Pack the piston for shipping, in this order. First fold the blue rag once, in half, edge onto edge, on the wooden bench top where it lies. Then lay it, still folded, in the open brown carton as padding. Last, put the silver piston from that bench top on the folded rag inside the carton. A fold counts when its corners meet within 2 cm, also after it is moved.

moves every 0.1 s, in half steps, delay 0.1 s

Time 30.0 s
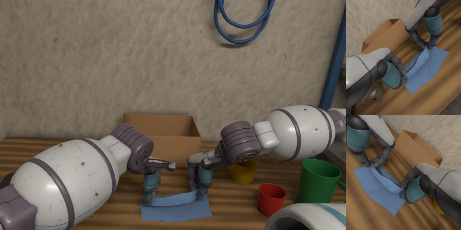C521 R529632432499600501453499588001t523549651i530569654m506571653e656569433 L493633423500600501481501402005t522451651i529428653m506425654e427584298

hold
Rm500499500 Lt500498499i500503499
Lt500497499m500502499
Li500503499
Ri499496499
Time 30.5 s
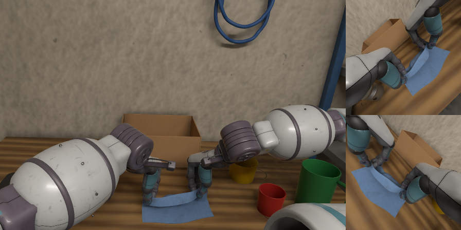C521 R529632432499600501453499588001t523549652i530570654m506571654e656569433 L493633423500600501481501402002t522451651i529429653m506427654e427584298

Lm500501500
hold
Rt500505499m500499500
R498488504t500508497i500493497m500498499 L498488507t501494498i500505498m500502499
R498468510497500500500t500509497 L497468517497500500500t501493498i500506498
R498450521496500498500t500509497i500492497m500498499 L494450528494500500500
R498444532493500498500 L494442537493500498500t501493498
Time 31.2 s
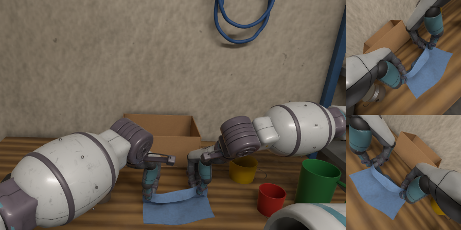C521 R529628433499600500453500588000t522549652i530570654m506570653e656568432 L492629425501600500481500402001t522450651i530429653m506428653e427583300

R495456544493500498500 L492452547493500498500
R492476552492500500500 L489470558492500500500
R490500556492500500500 L489496563492500500500t501493498
R492514558493500498500 L489514566493500498500e504474562
R492524555496500498500 L489526558496500498500
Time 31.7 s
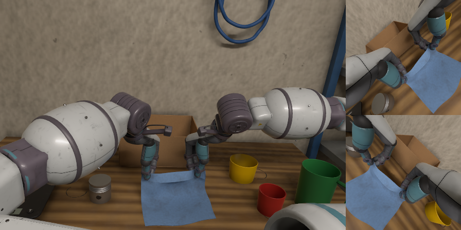C521 R528621445500600493453506588000t522549652i530570654m506569653e656565432 L490621437501600493481493402001t522450651i530429653m506428653e427573314

R491528548 L489532549497500500500m500502500
R492532541 L491532542t501493498i500507498
R495534535 L494534537503500500500
R497536531504500502500 L494536531t501492497
R495536530 L494538528504500502500m500502499
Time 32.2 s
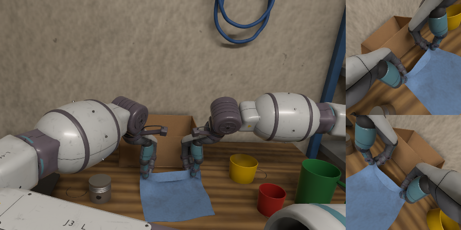C521 R526629456501600492453508588000t522549652i530570654m506569653e654570433 L488629449502600491481492402000t522450652i530429654m506429653e429570325

R494536525 L494538528504500502500
R497536525503500500500 L494536525504500502500
R497526520t500507498i500494498 L494526520t500494498i500506498m500501500
R498512513t500502500i500497500m500501501 L498512513503500500500t500499500i500503500m500500501
R498498510501500501500t499493501i500504500m499506501 L498500510t499508501i500496500m500495501
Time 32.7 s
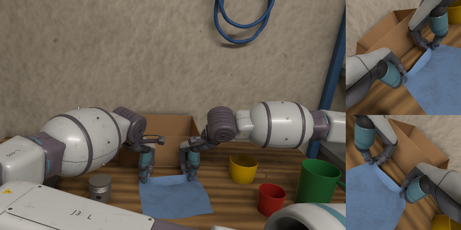C521 R525637462501600494453506588000t522549652i530570654m506569653e652575433 L487637455501600493481493402000t522450651i530429654m506430653e430570330

R500494511t499491501i500506500m499506501 L498496510t499510502i500494501m500494501
R498482510504500502500t499491501 L498484510503500500500t499510502
R500466503507500502500t500496501 L500466503507500502500t500505501
R502452487510500502500t500496500i500503500m500503500 L502452487510500502500t500504500i500498500m500497500
R505450470510500502500t500494500i500506500m500506500 L508450470510500502500t500506500i500495500m500494500
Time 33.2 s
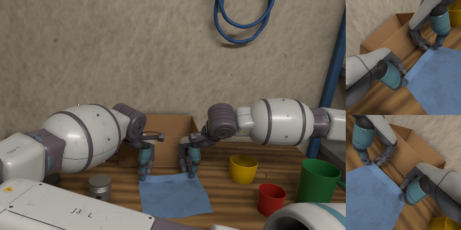C521 R524632464500600497453502588015t521540653i530576654m505575654e653574433 L487633457501600497481497402017t521461653i530423655m506424654e430569331

R508466453507500502500t500491500i500509500m500509500 L511466454507500502500t500508500i500492500m500491500
R512486444t500490500i500510500m500511500 L512486444t500510500i500489500m500490500
R514502439t500489500i500511500m500511500 L513502441t500511500i500489500m500490500
R512506444t500489500i500511500m500511500 L514504445t500511500i500489500m500490500
R509504461 L509504461
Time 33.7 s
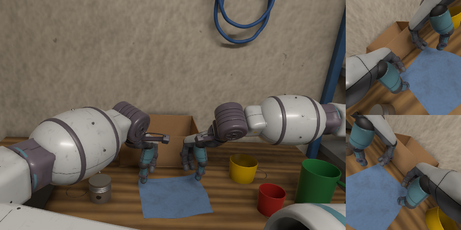C521 R527627452499600502453498588042t521527653i530590654m505590654e656569433 L489627445500600501481501402043t521474653i530410655m506410654e428573319

R505502482 L505502482
hold
hold
hold
L499500499
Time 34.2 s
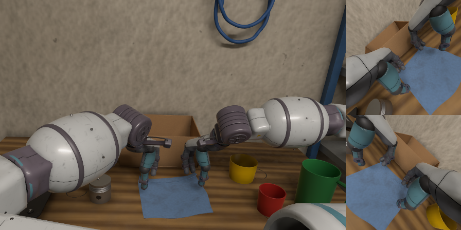C521 R528627448499600502453498588054t521521653i530595654m505595654e657569432 L490628442500600501481501402054t521479653i530405655m506405654e427574315

R500502500 L500502500500498500500
R503516503e500502500 L503516500500494500500
R506530506 L506532503500490500500
R508538506 L506538503500488500500
R507534504 L504534502500490500500
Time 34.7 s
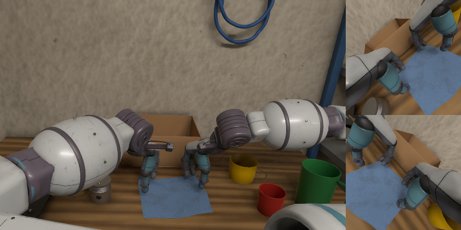C521 R528631449499600502453498588054t521521653i530596654m505595654e657570433 L491632442500600501485501401054t521479653i530405655m506405654e427575316

R506528503 L503528500500494500500
R501522501 L503522500
R500522500 L501520501
R500520500 L500520500
R500512500
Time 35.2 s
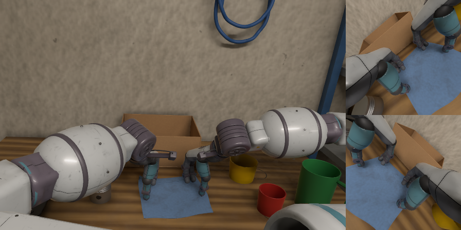C521 R529637449499600501453498588054t521521653i530596654m505595654e658574433 L491638442500600501489501401054t521479653i530405655m506405654e427575317

hold
Rt501501500 Lt500498500i499501500
Rt501502500i500497500m500497500
Rt501504500i500498500m500499500 Lt501494499i500503499m500501500
Rt501508499i500497500m501499500 Lt501491499i500505499m500502500
Rt501511499i500495500m501498500 Lt501490498i500506499m500503499
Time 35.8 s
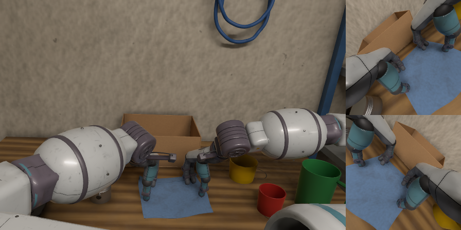C521 R529638449499600501453499588050t521523653i530594654m505594654e658574433 L491639442500600501489501401049t521475653i530407654m506405654e427575317

Lt500493499i500505500m500503500
Rt500506500i500496500m500497500 L500502500t499504501i500499501m500501501
Rt500505500i500496500m500496500 Lt499505502m500499501
Lt500500501i500501500m500501500
Rt500505499i500496499m500496499 Lt501493499i500505499m500502499
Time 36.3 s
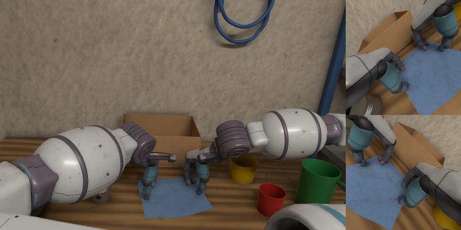C521 R529638449499600502453498588035t522533652i530587654m506591654e658574433 L491639442500600501489501401044t521473653i530410655m506407654e427575317

Rm500496499 Lt501490498i500507499m500504499
Rt500504500i500497500m500496500 Lt500492498i500506499
Rt500503500 Lt500495499m500503500
Rt500503500i500498500m500497500
Rt500504499i500497499m500496499 Lt500497500i500502500m500502500
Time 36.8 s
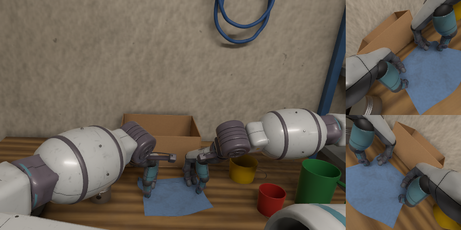C521 R529638449499600501453498588027t522538652i530583654m506586654e658574433 L491639442500600501489501401028t522462652i530417653m506411653e427575317

Rt500504499i500497499 Li500502500m500502500
Ri500497500m500497500 Lt500497500i500502500m500502500
Li500503500m500502500
Rt500502500 Lt500498500m500502500
Rt500502500i500498500m500499500 Lt500498500i500503500m500502500
Rt500503500m500498500 Lt500497499m500502500
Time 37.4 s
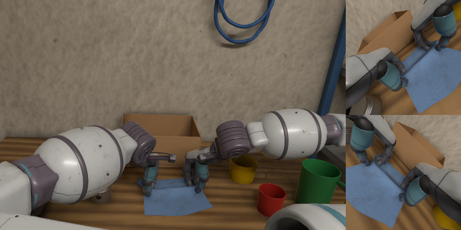C521 R529638449499600502453498588018t522542651i530579654m506582654e658574433 L491639442500600501489501401020t522458652i530421653m506415653e427575317

Ri500498500 Li500502499m500503500
Rt500502500i500498500m500498500 Li500502499
Rt500502500i500498500m500498500 Li500502500
Rt500503500i500498500m500498500 Lt500499500
Ri500498500m500498500
Rt500503499i500497499m500497499 Lt499505502i500497501m500501501
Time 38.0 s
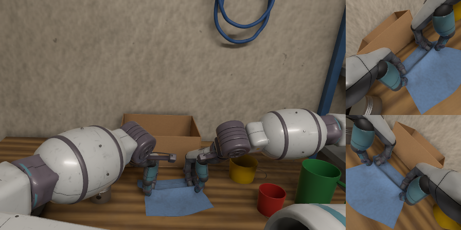C521 R529638449499600502453498588013t522545652i530577654m506579654e658574433 L491639442500600501489501401014t523455651i530424653m506418653e427575317

Rt500503499 Lt499504502i500501501m500503501
Ri500497499 Lt499502502
Rm500498500 Lt499499501m500504500
Lt500497500i500504500m500504500
Lt500496500i500504500m500504500
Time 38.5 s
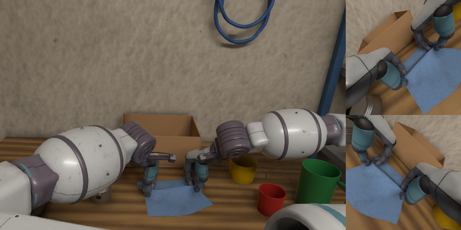C521 R529638449499600502453498588009t522547651i530575653m506577653e658574433 L491639442500600501489501401014t522458653i530425654m506422654e427575317

Lt500496500i500504500m500504500
R501500501t500502500 L499500501i500504500m500504500
R501498501 Lt500496500i500505500m500504500
L500498500t500496500i500505500m500504500
R500496500i500498500m500499500 L500496500t500496500i500505500m500504500
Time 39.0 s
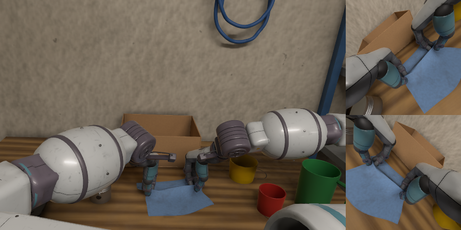C521 R529638449499600502453498588007t522548651i530574653m506576653e658574433 L491639442500600501489501401003t522454653i530431655m506428654e427575317

R500494500t500501500 L500494500t499495500i500506500m500505500
R500492500 L500492500t499494500i500507499m500505500
R500488500t500502500i500499500m500499500 L500486500t500498499m500505500
R500480500i500499500 L500480500i500505498m500506499
R499476499m500499500 L500476500m500507499
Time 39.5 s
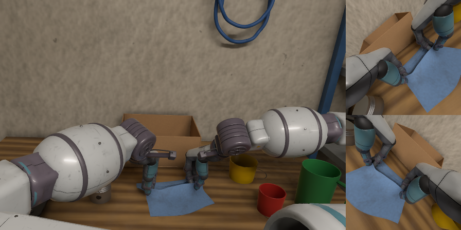C521 R529636449499600502453498588004t522550651i530572653m506575653e658573433 L491637442500600501489501401001t522455655i530434656m506433656e427575317

R499476499t500501500i500498500m500498500 L500476500t500491498i500505498m500502499
R500484500t500501500 L500484500t500487497i499508498m500501498
Rt500502500 Lt501484496i499510497m500502497
Rt500502499i500498499m500499500 Lt501484495
hold
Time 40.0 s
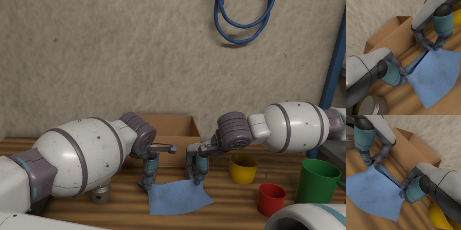C521 R529632449499600502453498588001t522550651i530571653m506573653e658571433 L491633442500600501489501401000t522454655i530434656m506434655e427574316

Rt500502499m500499500
hold
hold
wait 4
R500506500t500504499i499497500m500499500 L490502498t501483495i499512496m501505498
R500516500t500507498i499495499m500498499 L479504495t501480494i499513495
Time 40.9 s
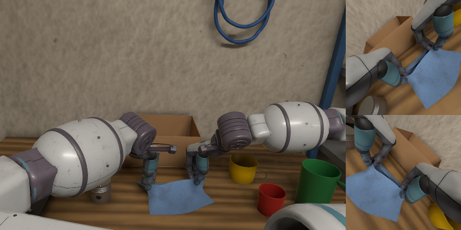C521 R529632449499600502453498588001t522550651i530571653m506572653e658571433 L491633442500600501489501401000t522454654i530434656m505434655e427574317

R500522500 L472506494i499513495m501506498
R500520500i500494498 L473506495i500513495m500506497
R501512501t500507498m500498500 L480504497t501487495i500508497m500502498
R504506502i500493498 Lt500499498i500494500m500495499
Lt499507499i500491499m500490500
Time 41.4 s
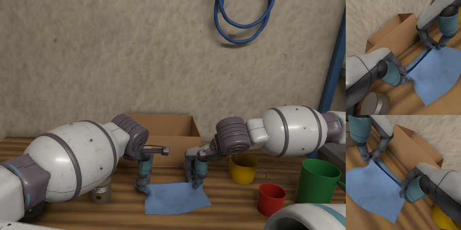C521 R529636449499600501453498588000t524552651i530573654m506570653e658573433 L487634441501600501489501401000t523453655i530433656m506434655e427576313

Rt499507498i500492498 Lt498510500i500490499m500490500
Rm500498499 Lt499509500i500492499
Rt499508497i500492497 Li500497500m500498500
Lt500501500
Lt500501500i500499500m500499500
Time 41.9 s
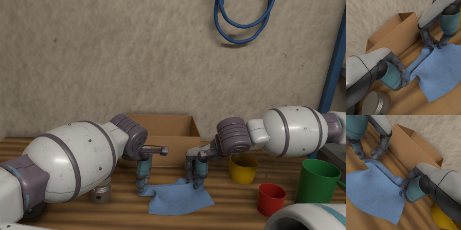C521 R529636449499600502453498588000t523552652i530571654m506570653e658573433 L486634441500600501489501401019t521462653i530422655m506423654e427576313

L504500502t500504500i500496500m500495500
L510500502t500501500i500499500m500498500
L517500503t500504500i500497500m500496500
L521498505t500506500i500494500m500495500
L521498505t500509500i500491500m500491500e500498514
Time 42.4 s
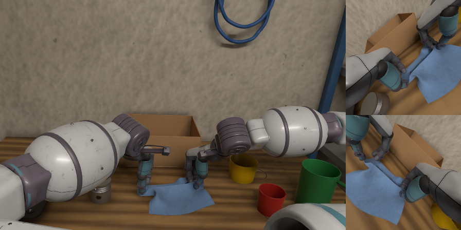C521 R529636449499600502453498588000t523552651i530572654m506570653e658573433 L488634441500600501489501401024t521464653i530420655m506419654e427576314

L520498503t500509500i500491500m500491500e500500514
hold
hold
L500502500
hold
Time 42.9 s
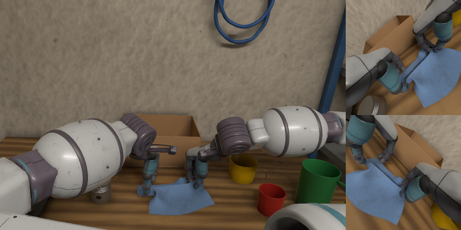C521 R529636449499600502453498588000t523552651i530572654m506570653e658573433 L491633442500600501489501401045t521475653i530409655m506409654e427575317

hold
hold
R500500500500496500500t499507498i499493498 L513498496500508500500t500497500i500503500m500503500
R500500500500492500500t499506498m500499500 L526496495500514500500t500496500m500501500
R500500500500490500500t499505498i500494498 L530496494500520500500t500498500i500502500m500501500
R500500500500492500500i500494498 L526500495500518500500t500498500i500502500m500503500
